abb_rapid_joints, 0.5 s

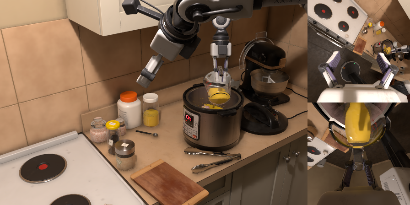R joints 163 38 109 -21 -59 82, 454 -366 352, -6 32 -95, -98 -17 0, 13. L joints 168 11 83 25 -60 157, 589 220 625, 44 -49 -75, -29 -87 41, 96. Torso joints 829. Camera 449 877 888, 19 -87 -46, -98 -20 -3
T_ROB_R: MoveAbsJ [162.8,37.7,109.0,-21.4,-58.9,82.0], vmax, fine, tool0;
T_ROB_R: g_MoveTo 13.1;
T_ROB_L: MoveAbsJ [168.5,10.6,83.1,25.1,-60.4,157.1], vmax, fine, tool0;
T_ROB_L: g_MoveTo 96.0;
Set_torso [828.9];

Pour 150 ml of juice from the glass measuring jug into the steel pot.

T_ROB_R: MoveAbsJ [162.6,39.9,107.3,-20.4,-60.9,80.3], vmax, fine, tool0;
T_ROB_R: g_MoveTo 0.0;
T_ROB_L: MoveAbsJ [168.5,10.7,83.2,25.0,-60.4,157.1], vmax, fine, tool0;
